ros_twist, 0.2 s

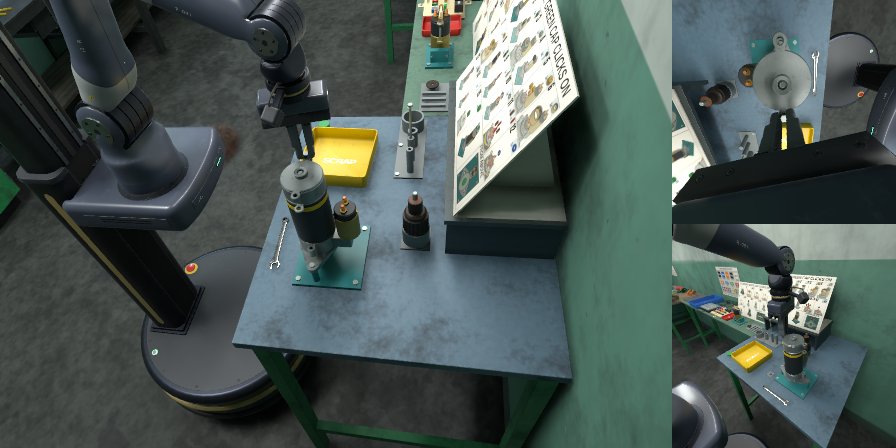R 464 -70 255, -1 -1 -100, -97 -24 1, 10. Base. Camera 705 -664 793, -22 61 -76, 97 18 -14

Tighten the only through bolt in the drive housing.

twist: {linear: {x: -0.002, y: 0.004, z: 0.000}, angular: {x: -0.01, y: -0.01, z: -1.98}}
gripper: {position: 0.000}
cmd_vel: {linear: {x: 0.000, y: 0.000}, angular: {z: 0.00}}
